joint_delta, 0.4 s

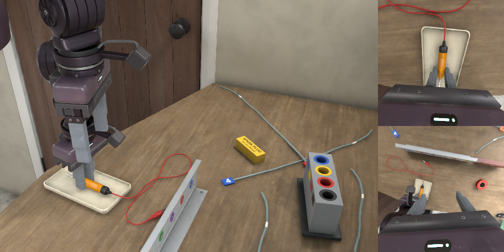R joints -37 134 40 110 -71 29 144, 458 -276 227, 0 0 -100, 0 -100 0, 76. L joints 91 -17 -113 74 -69 11 160, 368 -141 19, -7 3 -100, -38 -92 0, 17. Torso joints 763. Base. Camera 669 -773 578, -10 84 -53, 99 12 0

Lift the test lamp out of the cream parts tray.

R500500500499500501499464 L500500500500500500500483 B500500500
